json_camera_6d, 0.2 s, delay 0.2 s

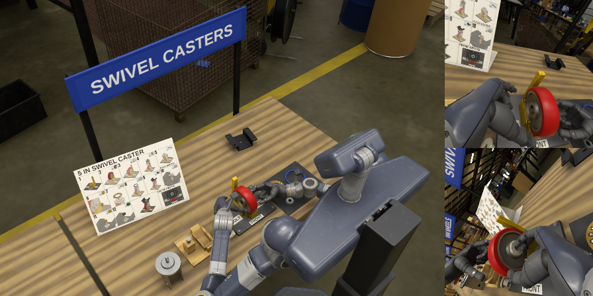R 147 215 1720, -77 48 -41, -61 -40 69, 48, tips 15 15 124, 24 78 125, 6 78 125, -10 40 66, -21 39 60. L 53 233 1662, 60 10 79, 71 40 -58, 69, tips 15 10 123, 15 -104 124, 6 -44 74, -10 -40 66, -21 -39 59. Base. Camera 1472, -1 -70 -72
{"right": {"position": [0.147, 0.215, 1.720], "rotation": [-0.166, -0.782, -0.600, -0.610, -0.397, 0.686], "gripper": 0.048, "thumb": [0.015, 0.015, 0.124], "index": [0.024, 0.078, 0.125], "middle": [0.006, 0.078, 0.125], "ring": [-0.010, 0.040, 0.066], "little": [-0.021, 0.039, 0.060]}, "left": {"position": [0.053, 0.233, 1.662], "rotation": [0.372, -0.913, -0.170, 0.707, 0.397, -0.585], "gripper": 0.069, "thumb": [0.015, 0.010, 0.123], "index": [0.015, -0.104, 0.124], "middle": [0.006, -0.044, 0.074], "ring": [-0.010, -0.040, 0.066], "little": [-0.021, -0.039, 0.059]}, "base": [0.000, 0.000, 0.000]}

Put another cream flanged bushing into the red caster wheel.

{"right": {"position": [0.146, 0.216, 1.719], "rotation": [-0.165, -0.783, -0.600, -0.612, -0.395, 0.685], "gripper": 0.049, "thumb": [0.015, 0.015, 0.124], "index": [0.023, 0.079, 0.126], "middle": [0.007, 0.080, 0.126], "ring": [-0.010, 0.040, 0.065], "little": [-0.021, 0.039, 0.060]}, "left": {"position": [0.063, 0.234, 1.674], "rotation": [0.486, -0.874, -0.010, 0.723, 0.409, -0.557], "gripper": 0.040, "thumb": [0.015, -0.012, 0.124], "index": [0.015, -0.085, 0.125], "middle": [0.006, -0.044, 0.074], "ring": [-0.010, -0.041, 0.065], "little": [-0.021, -0.039, 0.059]}, "base": [0.000, 0.000, 0.000]}
